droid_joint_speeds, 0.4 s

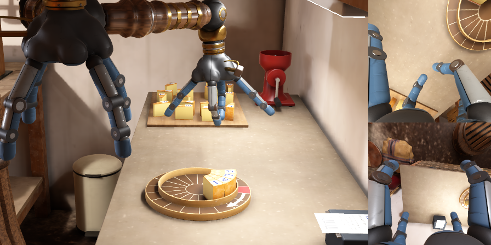R joints 38 107 -84 83 106 -97 -43, 757 -201 310, 0 0 -100, 0 100 0, 195, tips 0 -110 179, 109 0 179, 0 109 179, -109 0 179. L joints -31 95 91 123 -87 -84 24, 549 469 126, 10 5 -99, 43 -90 0, 27, tips 0 24 178, 142 0 161, 0 -23 178, -145 0 158. Torso joints 268. Base. Camera 1370 -680 573, -60 73 -31, 77 64 1

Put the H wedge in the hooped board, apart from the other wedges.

[0.00, -0.01, -0.01, 0.01, -0.01, 0.01, 0.01, 0.00, 0.000, 0.000, 0.000, 0.000, 0.000, 0.000, 0.000, 0.000, 0.000, 0.000, 0.000, 0.000, 0.65, 0.02, 0.04, -0.03, 0.05, -0.09, -1.28, 0.85, 0.000, 0.010, 0.008, 0.007, 0.000, -0.007, 0.000, -0.019, 0.008, -0.013, 0.000, -0.008, 0.010, 0.000, 0.000, 0.000]
